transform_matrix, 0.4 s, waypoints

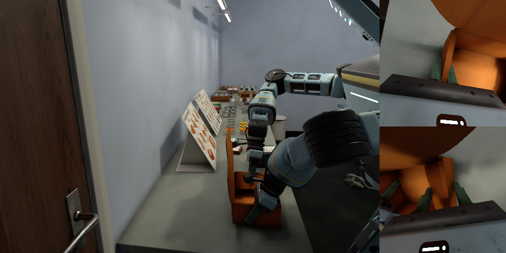R 460 -112 50, 14 35 -93, 1 -94 -35, 53. L 484 105 24, 48 -4 -87, -5 -100 1, 9. Base. Camera 558 873 552, 14 -95 -27, -99 -13 -4
right matrix: 0.990 0.007 0.143 0.460 -0.043 -0.937 0.346 -0.112 0.136 -0.349 -0.927 0.050; gripper: 0.053
left matrix: 0.874 -0.047 0.484 0.484 -0.034 -0.999 -0.036 0.105 0.486 0.015 -0.874 0.024; gripper: 0.009
base: 0.000 0.000 0.000

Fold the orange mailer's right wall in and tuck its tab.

right matrix: 0.942 -0.001 0.335 0.474 -0.050 -0.989 0.138 -0.116 0.332 -0.146 -0.932 0.037; gripper: 0.036
left matrix: 0.872 -0.047 0.488 0.484 -0.029 -0.999 -0.044 0.105 0.489 0.025 -0.872 0.016; gripper: 0.007
base: 0.000 0.000 0.001
